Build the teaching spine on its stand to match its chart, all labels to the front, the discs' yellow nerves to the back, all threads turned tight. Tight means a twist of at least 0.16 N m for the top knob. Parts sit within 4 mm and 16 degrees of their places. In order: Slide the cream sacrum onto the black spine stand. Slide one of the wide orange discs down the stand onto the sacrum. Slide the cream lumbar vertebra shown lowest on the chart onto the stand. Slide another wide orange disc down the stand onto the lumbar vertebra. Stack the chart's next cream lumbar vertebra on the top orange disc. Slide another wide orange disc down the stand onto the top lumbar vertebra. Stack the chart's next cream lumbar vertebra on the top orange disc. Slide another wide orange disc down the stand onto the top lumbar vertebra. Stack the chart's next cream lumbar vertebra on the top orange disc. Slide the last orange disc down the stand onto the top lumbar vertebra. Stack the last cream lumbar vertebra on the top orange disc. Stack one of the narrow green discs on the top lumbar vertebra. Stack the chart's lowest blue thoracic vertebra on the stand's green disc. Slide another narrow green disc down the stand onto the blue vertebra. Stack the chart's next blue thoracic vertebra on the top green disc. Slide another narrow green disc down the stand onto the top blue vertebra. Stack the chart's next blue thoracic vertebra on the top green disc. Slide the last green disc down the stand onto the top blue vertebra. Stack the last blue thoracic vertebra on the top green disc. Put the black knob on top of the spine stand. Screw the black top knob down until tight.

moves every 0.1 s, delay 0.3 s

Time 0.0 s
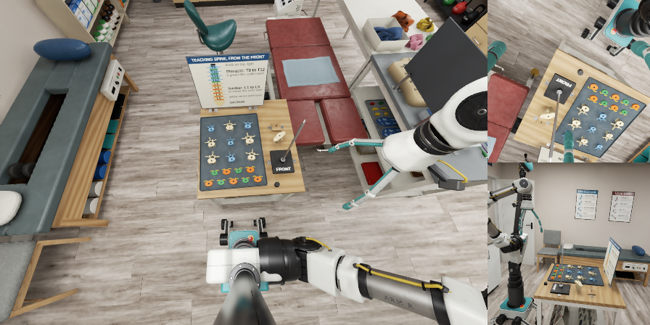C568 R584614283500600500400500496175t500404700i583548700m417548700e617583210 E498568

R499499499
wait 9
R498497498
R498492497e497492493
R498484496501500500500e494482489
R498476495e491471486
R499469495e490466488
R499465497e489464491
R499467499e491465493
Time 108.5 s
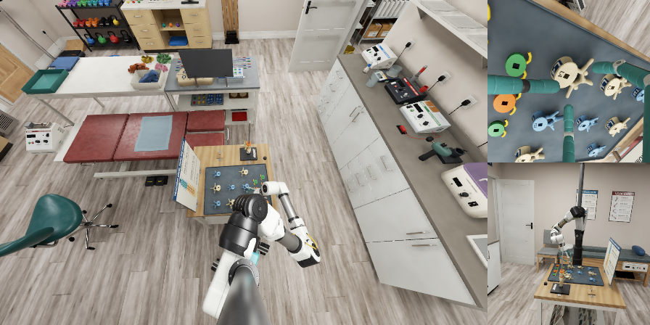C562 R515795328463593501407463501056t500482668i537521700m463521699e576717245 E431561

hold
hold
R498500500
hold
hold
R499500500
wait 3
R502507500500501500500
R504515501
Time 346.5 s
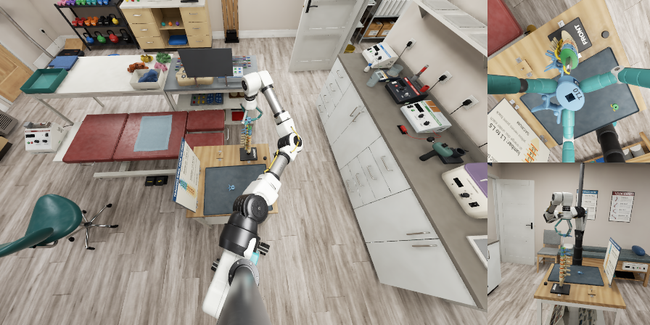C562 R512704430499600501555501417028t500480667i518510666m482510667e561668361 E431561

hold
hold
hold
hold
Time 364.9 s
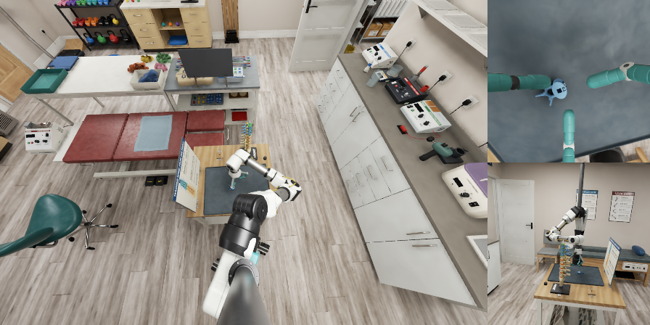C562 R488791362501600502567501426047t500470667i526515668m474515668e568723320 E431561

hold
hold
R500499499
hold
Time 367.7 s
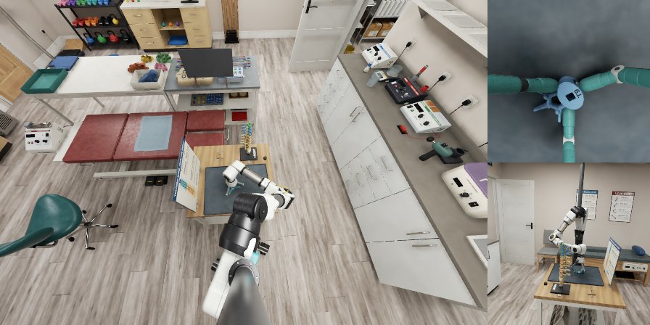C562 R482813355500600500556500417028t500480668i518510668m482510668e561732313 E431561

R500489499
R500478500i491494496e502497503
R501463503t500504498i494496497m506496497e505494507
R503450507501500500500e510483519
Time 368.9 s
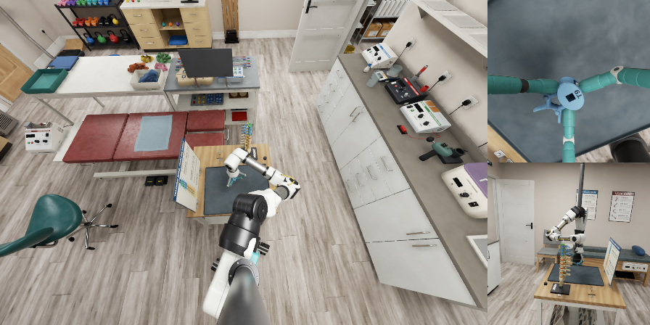C562 R487784364500600503556503417027t500481667i517510667m483510667e568719326 E431561

R516438533503500500500
R516437533503500500500
R517438533503500499500t500506498i493496497m507496497e503472519
R517438533503500499500t500505498i494496497m506497497e504466520
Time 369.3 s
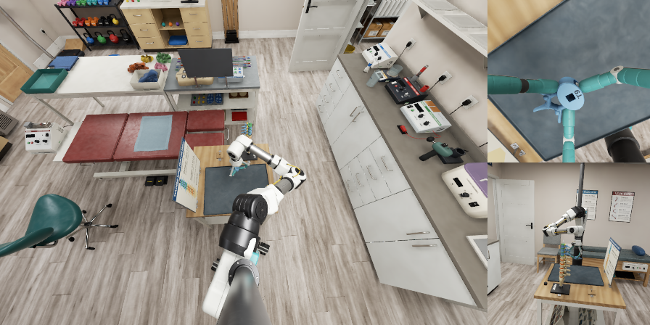C562 R492764375499600507556506417027t500481667i517510667m483510667e573706335 E431561

R516438533503500499500e502467520
R516437533504500500500e498472519
R516437533
R517438533504500500500
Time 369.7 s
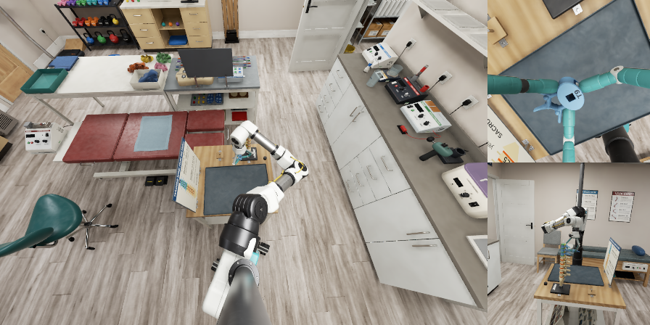C562 R498744387499600510555509417027t500481667i517510667m483510667e574698340 E431561

R517439535t500506497i493496497m507496497e492474520
R517442538t500507497i492495496m508495496e492466521
R517450546499500499500e489460524
R516460554496500499500i491495496e485457526
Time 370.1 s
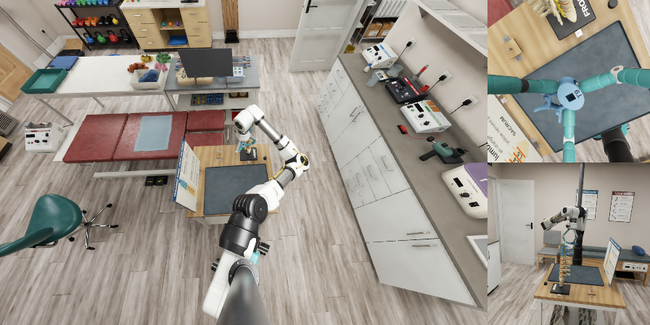C562 R503724398499599513555512418027t500481667i517510667m483510667e573689346 E431561

R515474559492500499500t500505498i494496497m506496497
R513486560491500499500i493495497m507496497
R511494552491500499500t500506497i492495496m508495496
R508498540493501499500t500508496i491494495m509495495
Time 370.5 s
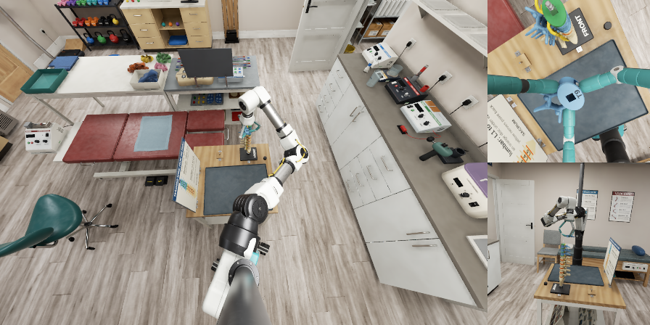C562 R508707413499599512556511418026t500481667i517510667m483510667e569678353 E431561

R505499524
R503499510499500499500
R501499502t500504498i494496497m506496497
hold
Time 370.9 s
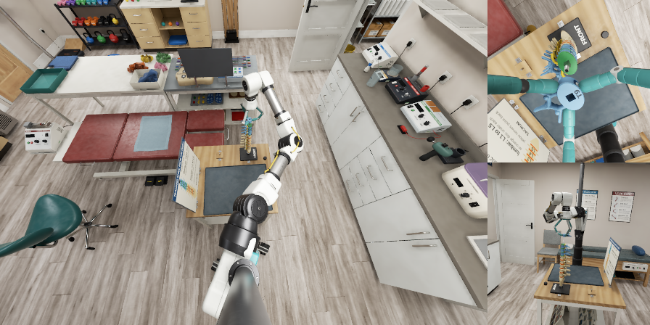C562 R512704429499600501556501417026t500481667i517510667m483510667e560668361 E431561

hold
hold
R500505498501502500500
R500510498501502501500e500508499
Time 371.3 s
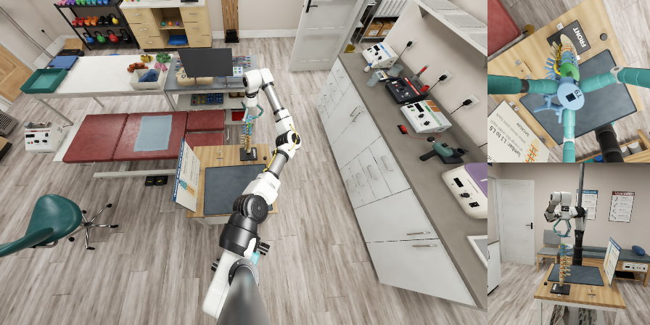C562 R513704432500600500556500417027t500481667i517510667m483510667e558666363 E431561

R500516498501502501500e500513498
R500518499
R500519499
R500519498
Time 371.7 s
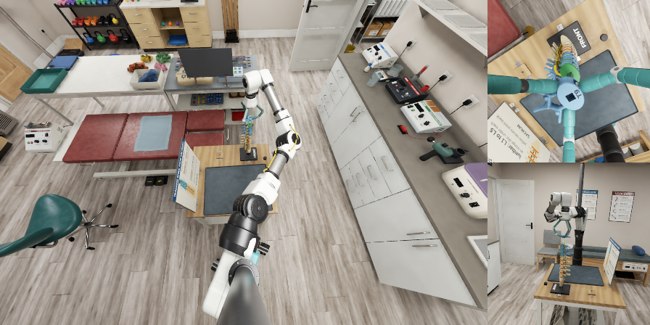C562 R513706432500600500554500416027t500481667i517510667m483510667e559667362 E431561

R500519498
R500517498
R500511498
hold
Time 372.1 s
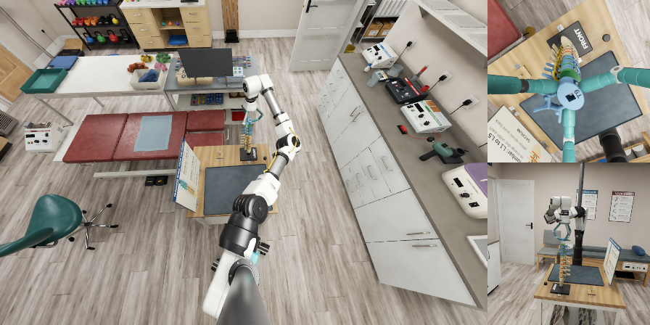C562 R513712433500600501554501416027t500481667i517510667m483510667e559671361 E431561

hold
hold
Rt500504498i495497498m504497498
Rt500501499i498499499m502499499
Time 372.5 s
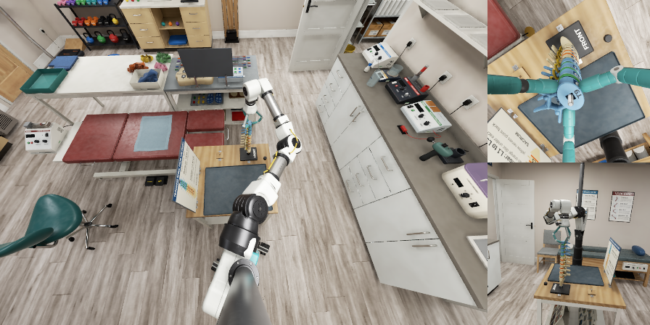C562 R513717432500600501554501416027t500481667i517510667m483510667e560673360 E431561

Rt500499500i501500500m499500500
Rt500499500i501501500m499501500
Rt500498500i502501500m499501500
Rt500498500i502501500m498501500
Rt500494500i505503500m495503500
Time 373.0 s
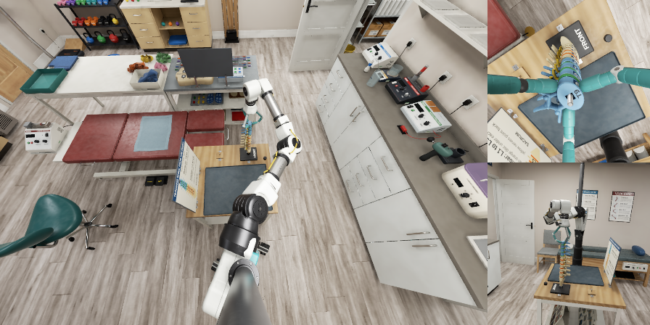C562 R513717432499600501554501416029t500479667i518510667m482510667e560673360 E431561

Rt500492500i506504500m493504500
Rt500494500
hold
R500497498
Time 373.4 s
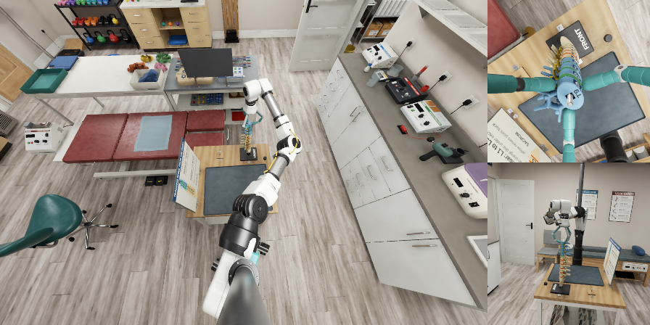C562 R513717432499600501554501416038t500474667i522512667m478513667e560673360 E431561

R499491497
R498483494
R496482482
R493485467501500500500
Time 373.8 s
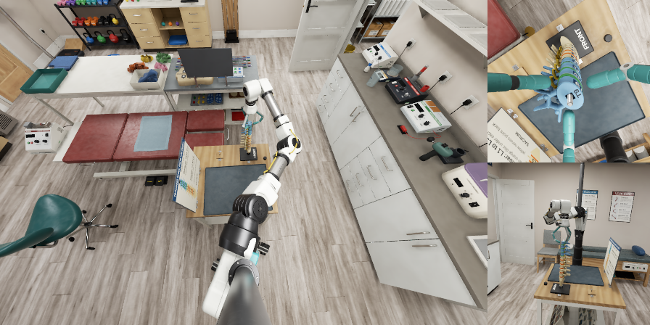C562 R513717432499600501554501416047t500470667i526515667m474515667e560673360 E431561

R491494451504500500500
R490502439508500500500
R494514434511498501500
R502526436512496501500
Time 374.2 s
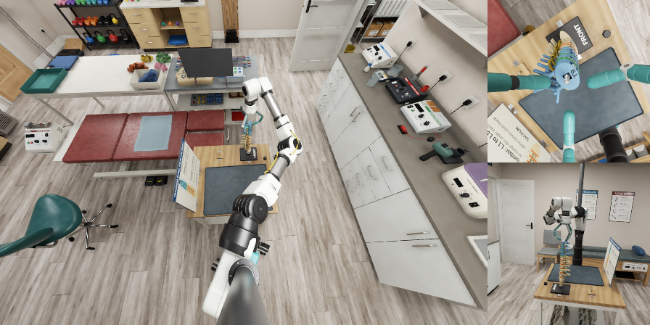C562 R512712427499600502554502416047t500470667i526515667m474515667e561673359 E431561

R516539451508493501500e536534451
R529549468502490500500
R538556483498488499500
R543559490496487499500
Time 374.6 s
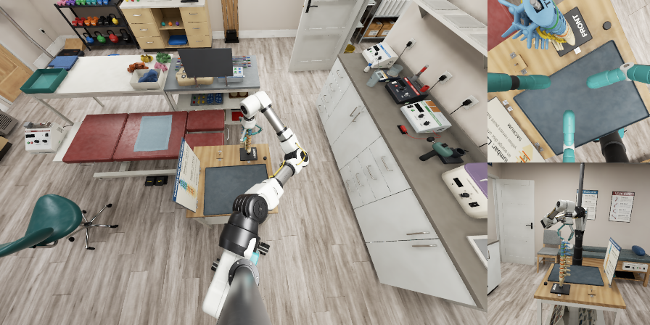C562 R510717408499599514556513418047t500470667i526515667m474515667e571684349 E431561

R544559493495486499500
R545559493495486499500
R544558494496486499500
R544558494496487498500e508518469
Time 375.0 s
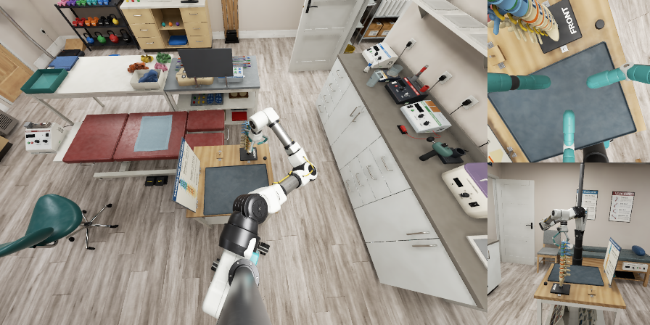C562 R522735402498599513566511426047t500470667i526515667m474515667e581692334 E431561

R544558494496486498500e502524473
R543559495496486498500e499523477
R541560497496483498500e498518484
R538559501497481498500e492521490
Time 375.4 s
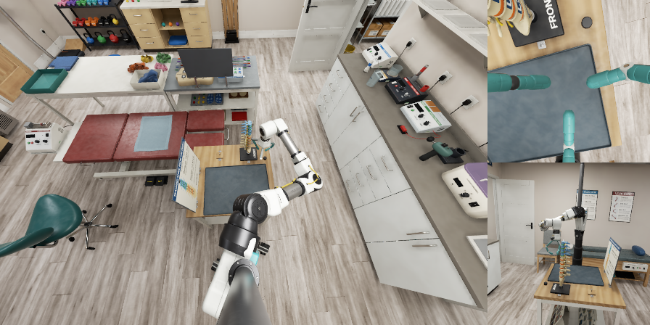C562 R536754401498600507577507436047t500470667i526515667m474515667e587696322 E431561

R530556507497478498500e488519500
R520551513498476498500e486514510
R509542518499475499500e486506520
R502535522500474499500e485502526
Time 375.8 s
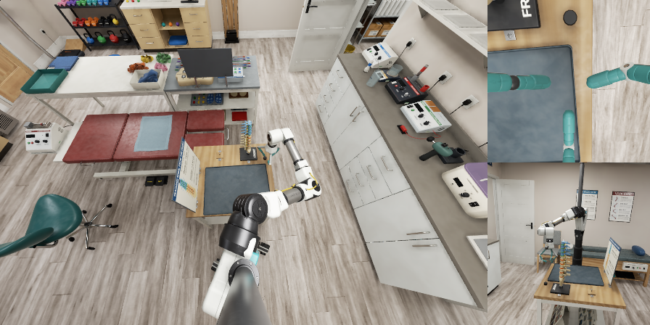C562 R550774400498600502588503452047t500470667i526515667m474515667e586703316 E431561

R496528525500474499500e483500529
R492524527501474499500e481500532
R490522527501474499500e479500533
R489522527501474499500e478501532
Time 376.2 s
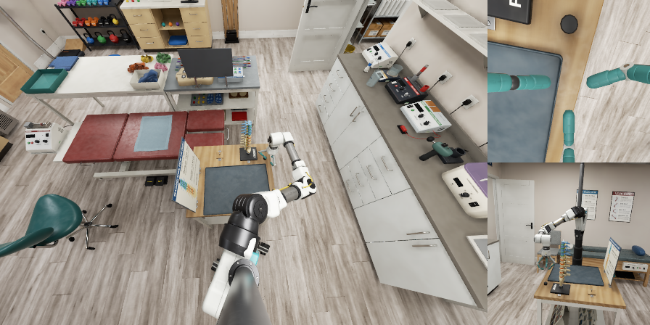C562 R554788406499600500598501478047t500470667i526515667m474515667e582707319 E431561

R489521526501475500500e476501532
R490520525501476500500e477497532
R491516521501480500500
R493512516501484500500
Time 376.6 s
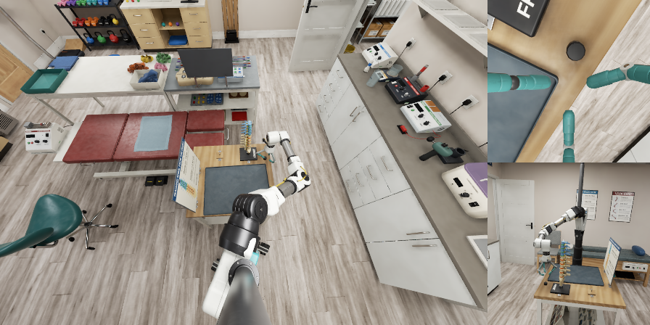C562 R551796415500600500600500508047t500470667i526515667m474515667e577706328 E431561

R496507509
R497502504500495500500
hold
hold
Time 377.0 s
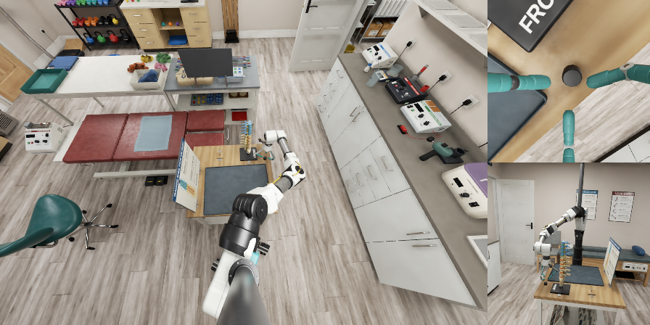C562 R548802421500600500596500529047t500470667i526515667m474515667e571706336 E431561

hold
R501507499t500502500i498499500m502499500
R503515499t500502499i497498499m503498499
R503523499t500502500i499499500m501499500
R502525499t500503499i497498499m503498499
